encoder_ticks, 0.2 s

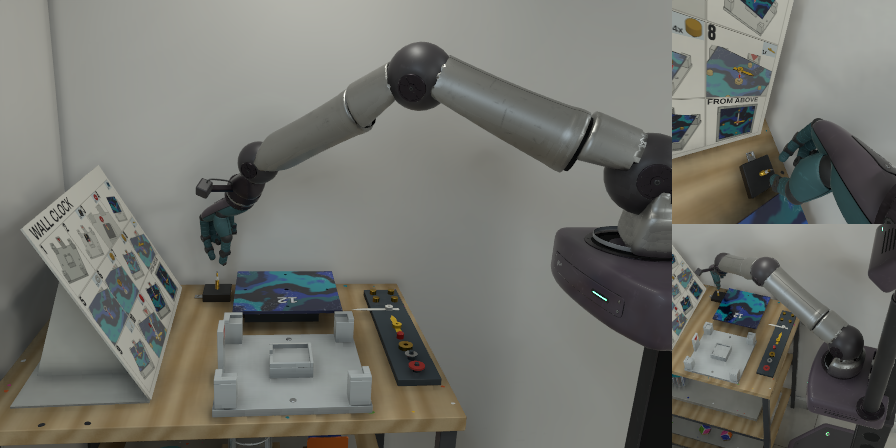R joints 22 70 -19 51 4 25 24, 690 -395 930, 0 0 -100, 64 -77 0, 10, tips 15 29 125, 16 64 125, 6 44 74, -10 40 66, -21 39 60. Torso joints 775. Base. Camera 599 789 1352, -12 -95 -28, -99 11 4
2298,2848,1831,2631,2094,2338,2320,10,15,29,125,16,64,125,6,44,74,-10,40,66,-21,39,60,775,0,0,2048

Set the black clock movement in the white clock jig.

2298,2860,1830,2631,2095,2325,2324,10,15,29,125,16,64,125,6,44,74,-10,40,67,-21,39,59,776,0,0,2048
